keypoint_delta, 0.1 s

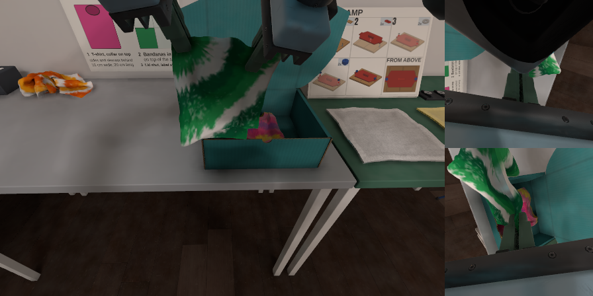R 48 104 315, -26 79 55, 0 -57 82, 3. L -55 68 291, 18 81 56, 0 57 -82, 2. Base. Head 0 42. Camera 363, 0 67 74, 100 0 0

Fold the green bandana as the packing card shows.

R499500500501503496501497504 L499500500501503496501497504 B500474500
